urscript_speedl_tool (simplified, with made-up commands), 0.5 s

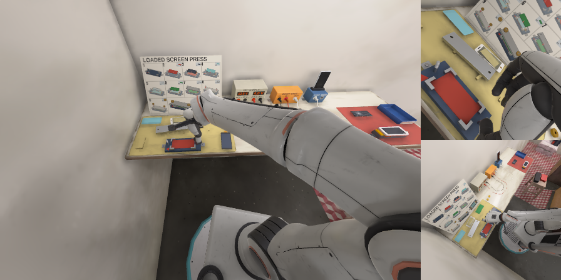R -79 514 445, 0 100 1, -38 -1 93, 30, tips 23 31 157, 23 102 158, 9 62 105, -14 57 94, -30 55 85. Base. Camera 588, 0 78 63, 100 0 0

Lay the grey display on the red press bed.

speedl(in_tool([-0.086, -0.025, 0.000, 0.00, 0.00, -0.56]), a=5)
rq_move(199)
set_thumb([0.000, 0.000, 0.000])
set_index([0.000, 0.000, 0.000])
set_middle([0.000, 0.000, 0.000])
set_ring([0.000, 0.000, 0.000])
set_little([0.000, 0.000, 0.000])
set_base([0.000, 0.000, 0.000])
